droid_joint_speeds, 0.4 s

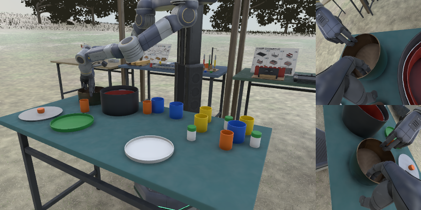R joints 76 47 -78 77 73 -85 -80, 423 -349 79, -4 -16 -99, 24 96 -16, 45, tips 15 19 124, 24 79 125, 6 78 126, -10 40 66, -22 39 60. L joints -10 62 -76 44 84 -62 -59, 475 -139 80, 4 16 -99, 24 96 17, 44, tips 15 -19 124, 23 -78 126, 6 -78 126, -10 -40 66, -21 -39 60. Torso joints 678. Base. Camera 724 1114 426, -46 -83 -32, -88 48 0

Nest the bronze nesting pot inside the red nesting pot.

[0.03, 0.16, 0.12, 0.27, 0.13, -0.24, 0.22, 0.66, 0.000, 0.000, 0.000, -0.001, -0.008, 0.000, 0.001, -0.007, -0.001, 0.000, 0.000, 0.000, 0.000, 0.000, 0.000, 0.18, 0.15, 0.01, 0.36, -0.03, -0.21, 0.24, 0.66, 0.000, 0.000, 0.000, 0.001, 0.004, -0.001, 0.001, 0.006, -0.001, 0.000, 0.000, 0.000, 0.000, 0.000, 0.000, -0.001, 0.000, 0.000, 0.000]
